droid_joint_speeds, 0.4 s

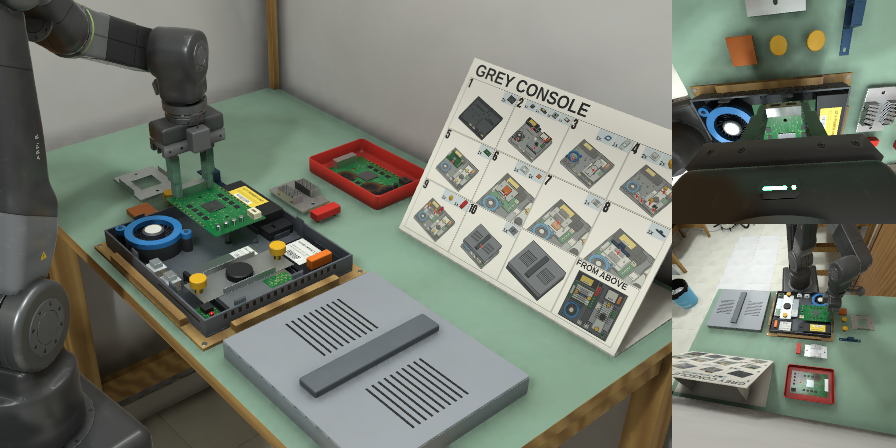R joints -26 21 95 0 64 -56, 454 121 66, 0 0 -100, 99 -13 0, 47. Torso joints 300. Base. Camera -286 -892 734, 63 58 -52, 68 -73 0

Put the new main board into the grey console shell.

[0.00, 0.03, 0.04, 0.00, -0.06, 0.00, 0.66, 0.000, 0.000, 0.000, 0.000]
